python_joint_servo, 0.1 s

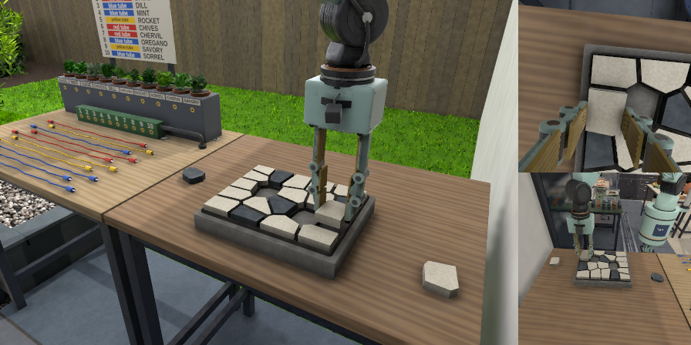R joints 49 49 95 0 37 -47, 579 -628 102, 0 0 -100, 3 100 0, 51. Torso joints 222. Camera -16 -826 472, 76 48 -44, 53 -85 -2
arm.servo_j([0.852, 0.856, 1.651, -0.004, 0.638, -0.814])
arm.gripper.move(0.051)
torso.move(0.222)

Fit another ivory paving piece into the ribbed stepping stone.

arm.servo_j([0.852, 0.869, 1.652, -0.003, 0.622, -0.815])
arm.gripper.move(0.042)
